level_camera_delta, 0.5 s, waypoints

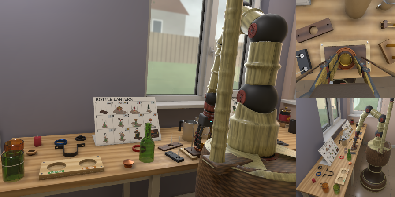R 334 425 1127, -6 98 17, 93 -1 36, 57. Base. Camera 486, 1 16 99, 100 -6 0

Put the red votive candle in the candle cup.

R499311500500500500503 B500500500
